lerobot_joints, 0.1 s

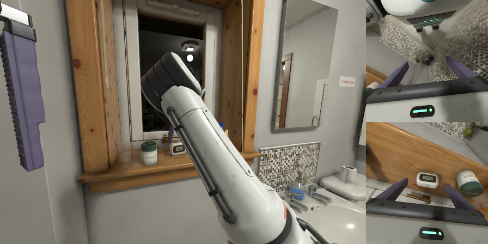R joints 142 1 99 81 58 71 131, 420 -627 96, 40 -26 -88, 54 84 0, 128. L joints 165 -8 -122 54 -10 111 -125, 302 -40 218, 0 0 -100, 0 100 0, 128. Torso joints 392. Camera 115 -81 266, 48 -87 -13, -88 -48 0
{"right_j1.pos": 142.5, "right_j2.pos": 1.5, "right_j3.pos": 99.3, "right_j4.pos": 80.7, "right_j5.pos": 57.9, "right_j6.pos": 70.6, "right_j7.pos": 131.3, "right_grip.pos": 100, "left_j1.pos": 164.6, "left_j2.pos": -8.0, "left_j3.pos": -121.8, "left_j4.pos": 53.8, "left_j5.pos": -9.7, "left_j6.pos": 110.9, "left_j7.pos": -125.3, "left_grip.pos": 100, "t1.pos": 391.6}

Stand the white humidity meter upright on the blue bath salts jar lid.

{"right_j1.pos": 141.6, "right_j2.pos": 1.2, "right_j3.pos": 99.8, "right_j4.pos": 79.8, "right_j5.pos": 57.9, "right_j6.pos": 69.8, "right_j7.pos": 133.7, "right_grip.pos": 100, "left_j1.pos": 164.6, "left_j2.pos": -8.0, "left_j3.pos": -121.7, "left_j4.pos": 53.9, "left_j5.pos": -9.6, "left_j6.pos": 110.9, "left_j7.pos": -125.3, "left_grip.pos": 100, "t1.pos": 391.6}
